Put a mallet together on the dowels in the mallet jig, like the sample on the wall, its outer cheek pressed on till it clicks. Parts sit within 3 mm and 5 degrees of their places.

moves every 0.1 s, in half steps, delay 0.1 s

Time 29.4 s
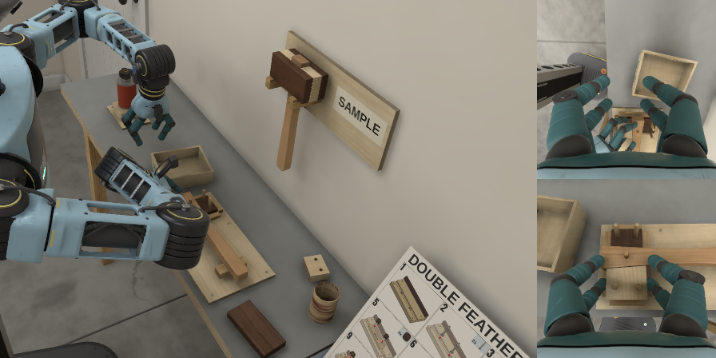C539 R471725491555575538555501417063t519460631i519539631m481535631r481465631e480666408 L447699524487598516583502556042t519529631i519471631m481471631r481529631e399647568

Ri500504500m500499500r500502500
Rm500501500r500501500
Rm500502500r500499500
Rm500503500r500498500
Rm500504500r500497500
Rm500505500r500496500
Rm500505500r500495500
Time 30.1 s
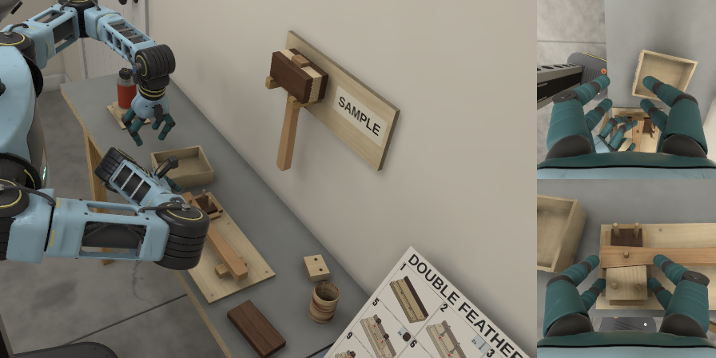C539 R471725491555575538555501417069t519457631i519543631m481539631r481462631e480666408 L447699524487598516583502556042t519529631i519471631m481471631r481529631e399647568

hold
Rr500497500
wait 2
R499478497t500497500i500503500m500503500r500496500
R499454497
R509426493t500497500m500503500
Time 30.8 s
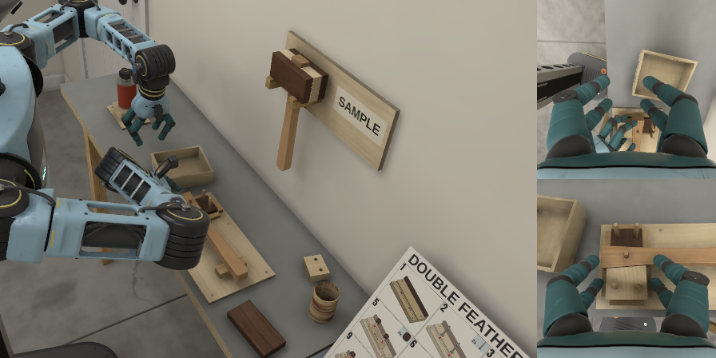C539 R471724491555575538555501417071t519456631i519544631m481544631r481456631e481665408 L447699524487598516583502556042t519529631i519471631m481471631r481529631e399647568

R525414487500502500500
R557430474500506500500
R586456460500510500500
R609478448501512498500
R617490443499514497500
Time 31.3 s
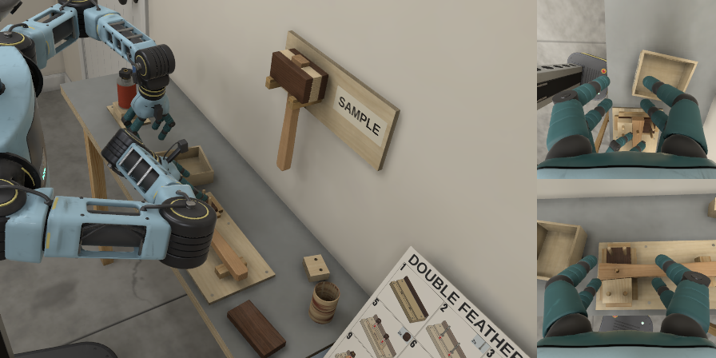C539 R480711487556575536553502415075t519454631i519545631m481546631r481454631e484658398 L447699524487598516583502556042t519529631i519471631m481471631r481529631e399647568

R620496442499514497500
R622500443498514499500
R622500443500514500500
R623498441501514498500
R623498441501514498500
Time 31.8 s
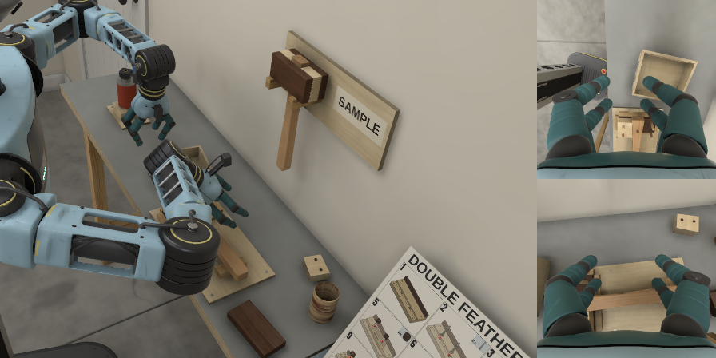C539 R505711476559575530544501410075t519454631i519545631m481546631r481454631e486655384 L447699524487598516583502556042t519529631i519471631m481471631r481529631e399647568

R623498441501514498500
R622498443498514499500
R620498442498514499500
R620500442498514499500
R619502444501514498500
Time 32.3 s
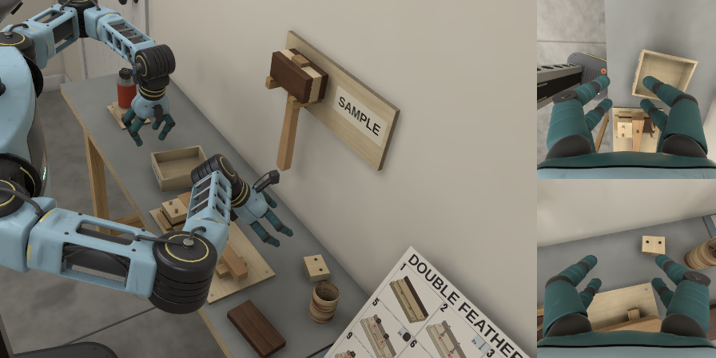C539 R531711465562575523535500406075t519454631i519545631m481546631r481454631e485653377 L447699524487598516583502556042t519529631i519471631m481471631r481529631e399647568

R607520456501510498500
R590538471501508498500
R566548489
R542548498
R521534502
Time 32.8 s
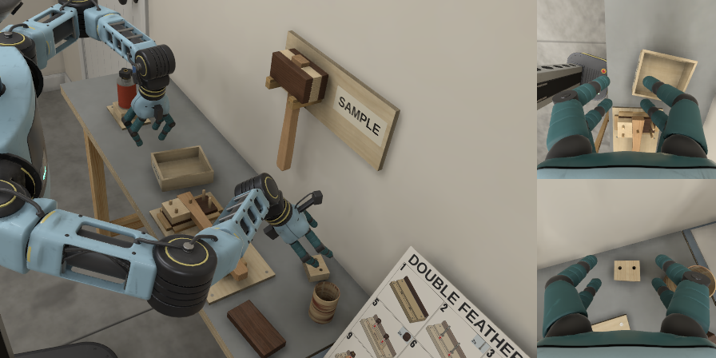C539 R551717458564575519529500404075t519454631i519545631m481546631r481454631e485657380 L447699524487598516583502556042t519529631i519471631m481471631r481529631e399647568

hold
hold
hold
R498500499
hold
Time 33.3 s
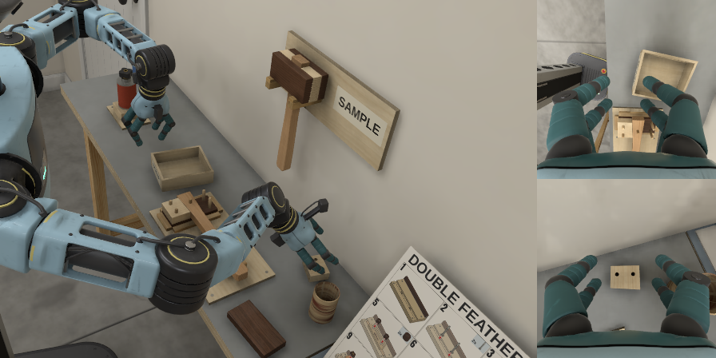C539 R553720458564574519529500404075t519454631i519545631m481546631r481454631e485658381 L447699524487598516583502556042t519529631i519471631m481471631r481529631e399647568

R504508502t500502500i500496500m500496500r500505500
R508522506t500506500i500490500m500490500r500511500
R514538508500498500500t500502500i500496500m500496500r500505500
R517546507i500502500m500501500r500498500
R513548505t500498500
R506546502
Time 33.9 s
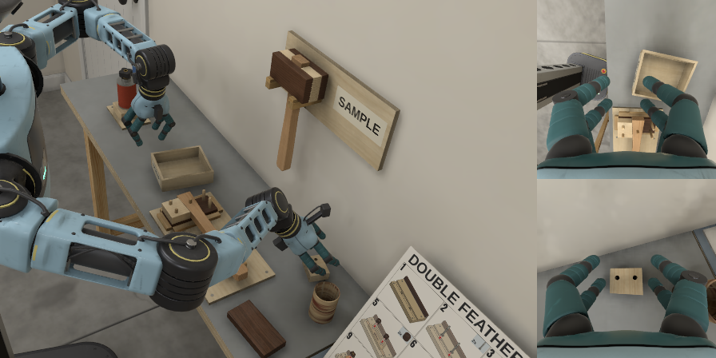C539 R555726460564575520530500405068t519457631i519542631m481541631r481459631e484661386 L447699524487598516583502556042t519529631i519471631m481471631r481529631e399647568

R500536500m500502500
hold
hold
R498502499
hold
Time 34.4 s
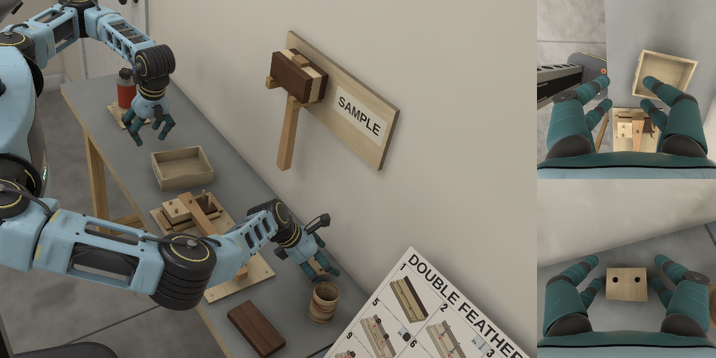C539 R556732460564574520530500405072t519456631i519544631m481544631r481456631e484664387 L447699524487598516583502556042t519529631i519471631m481471631r481529631e399647568

hold
Rt500506500i500494500m500494500r500507500
Rt500502500i500496500m500496500r500505500
Rt500512499i500481498m500481498r500520498
Rt500505500i500495500m500495500r500505500
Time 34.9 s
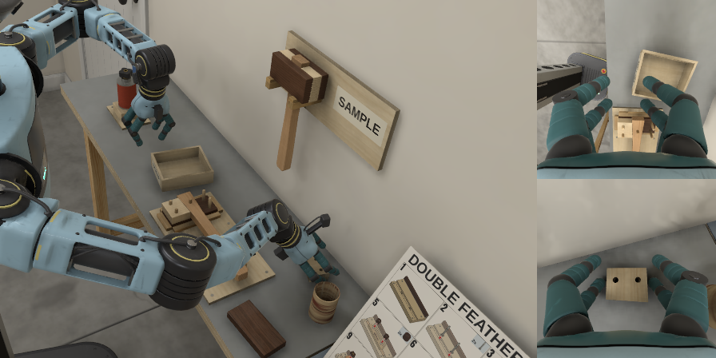C539 R556732460564574520530500405062t519461631i519538631m481538631r481463631e484664387 L447699524487598516583502556042t519529631i519471631m481471631r481529631e399647568

Rt500505500i500495500m500495500r500505500
Rt500504499i500494499m500491499r500509499
Rt500514497i500478495m500476495r500523495
Rt500521495i500468490m500465490r500534490
R496494498t500498501i500505501m500497500r500502500
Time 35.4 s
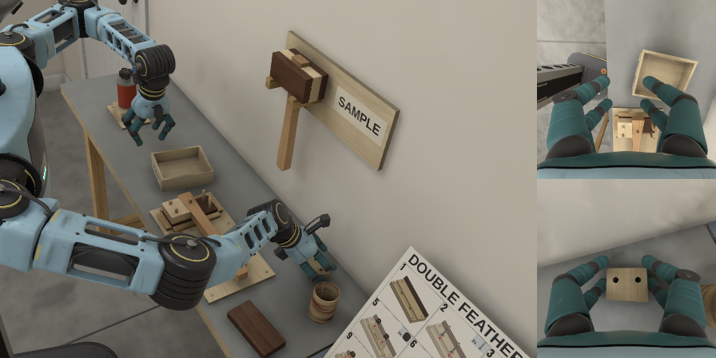C539 R556732460564574520530500405023t519477629i519517628m481534631r481466631e484664387 L447699524487598516583502556042t519529631i519471631m481471631r481529631e399647568

R496476498e505482498
R496450498m500497500
R488420503500498500500m500496500r500504500
R472404514m500495499r500505500
R440418533500494500500m500494500
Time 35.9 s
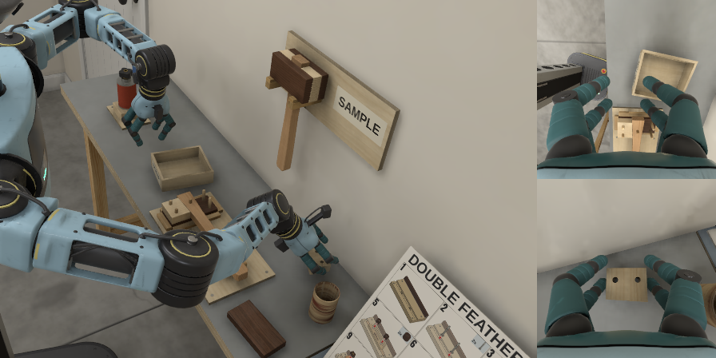C539 R554722461564574521531500405047t519468631i519531631m481535631r481464631e485658385 L447699524487598516583502556042t519529631i519471631m481471631r481529631e399647568

R411444551500490500500r500506500
R390468566500486500500m500494500r500507500
R378480572500486500500m500493499
R375486575500486500500r500508500
R373488575500486500500m500492499r500508499
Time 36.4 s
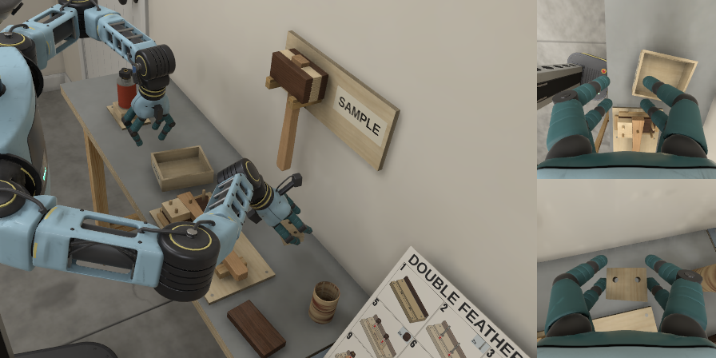C539 R536714472562574525538500407048t519468631i519532631m481535631r481465632e486655385 L447699524487598516583502556042t519529631i519471631m481471631r481529631e399647568

R373488575499484502500m500492499r500509499
R375488575499484502500m500491499
R376488573500484500500r500509499
R376488573500486500500r500510498
R376488572500486500500m500490498e489500573
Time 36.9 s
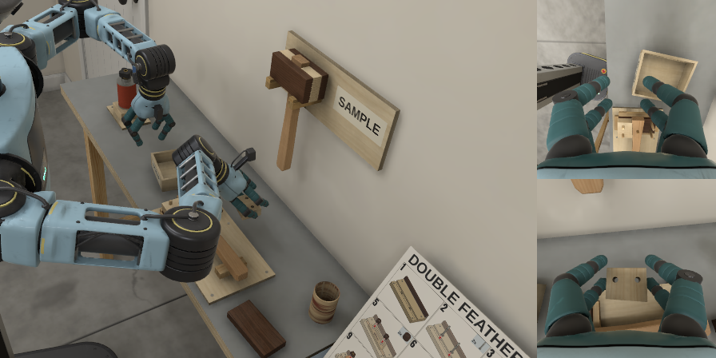C539 R509712489559574532548500412048t519468631i519532631m481535631r481465632e485656397 L447699524487598516583502556042t519529631i519471631m481471631r481529631e399647568

R379490571500486500500r500511498e485498576
R396496562502488501500m500489498
R414502549502490501500r500511498
R444518531m500488498r500512498
R470530514500496500500
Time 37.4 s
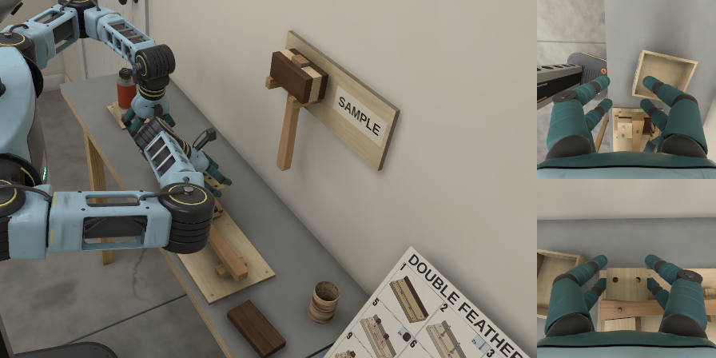C539 R489712502556574536554500416048t519468631i519532631m481535631r481465631e482657410 L447699524487598516583502556042t519529631i519471631m481471631r481529631e399647568

R488528503m500487498
Rr500513498
hold
Rm500486498r500514498
hold
Rm500485498
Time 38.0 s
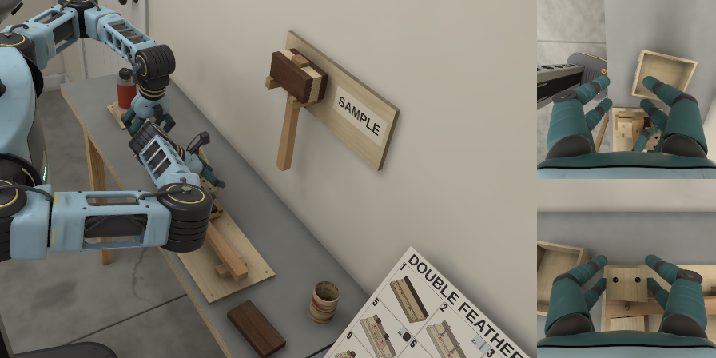C539 R487715503556574537555500417048t519468631i519532631m481535631r481465631e481659411 L447699524487598516583502556042t519529631i519471631m481471631r481529631e399647568

R500500496503500499500r500515497
R502502496507500499500
R502504496510500498500m500484498
R500506496r500516497
R500508496
R500510496m500483497
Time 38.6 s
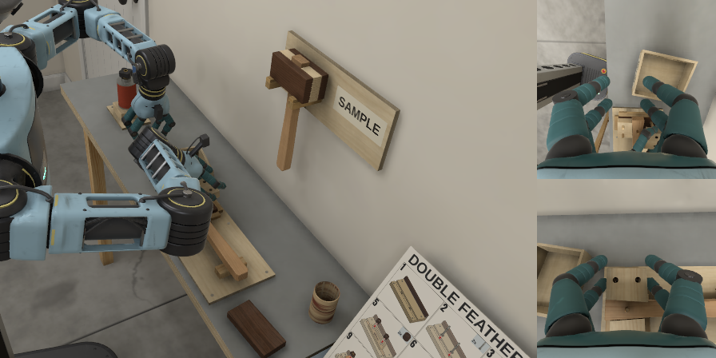C539 R488716502557572540555503417048t519468631i519532631m481535631r481466631e481660410 L447699524487598516583502556042t519529631i519471631m481471631r481529631e399647568

R499510497m500482497r500516497
R499510497r500517497
R499510497m500482497
R501506498m500481497
Rr500518497
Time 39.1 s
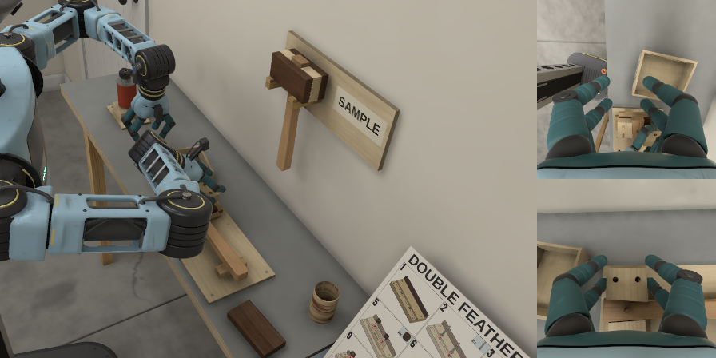C539 R488718502557572540555503417048t519468631i519532631m481535631r481466631e481661410 L447699524487598516583502556042t519529631i519471631m481471631r481529631e399647568

Rm500481496
Rm500480496
Rr500519497
Rt500497500i500503500m500482497r500517497
R498502499501502498500m500483497
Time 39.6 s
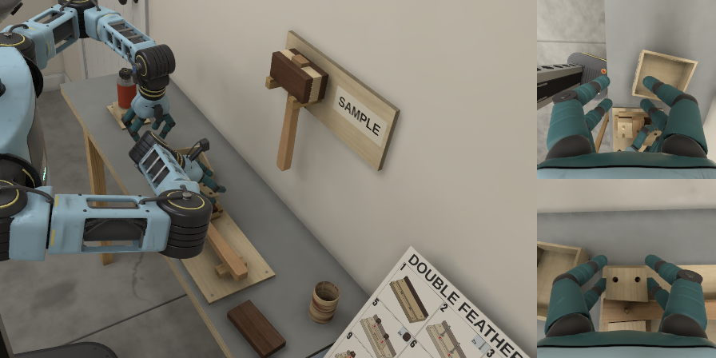C539 R488719502557572540555503417049t519467631i519532631m481534631r481466631e481661410 L447699524487598516583502556042t519529631i519471631m481471631r481529631e399647568

R498504499500502496500r500516497
R498510499
R499514497
R499518497
R499520497
